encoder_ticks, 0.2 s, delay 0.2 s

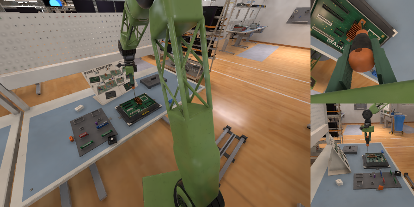R joints -19 23 102 0 54 115, 739 237 212, 0 0 -100, 99 -10 0, 31. Torso joints 550. Base. Camera 23 181 618, 74 -12 -66, -16 -99 0
1828,2315,3210,2047,2664,3360,31,550,0,0,2048

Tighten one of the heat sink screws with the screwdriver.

1830,2315,3212,2049,2663,2924,21,550,0,0,2048
